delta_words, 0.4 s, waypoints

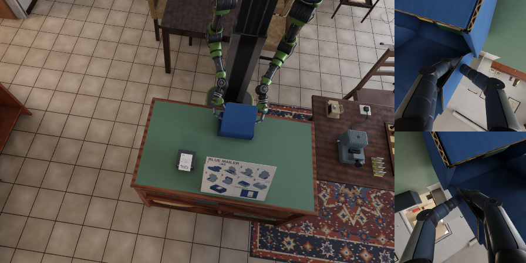R 259 1682 902, 30 36 -88, 93 -31 18, 0, tips 0 -6 143, 12 6 146, -12 9 147. L 481 1685 875, -50 35 -79, 86 31 -41, 0, tips 0 7 143, 12 -6 147, -12 -8 147. Base. Camera 1797, 5 90 43, 100 -5 0

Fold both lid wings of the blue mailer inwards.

R up 1 tipaway 0t500516492i500483491m500476485 L down 19 away 6 tipnear 3 open 1t500485494i500519489m500524486 B500500500
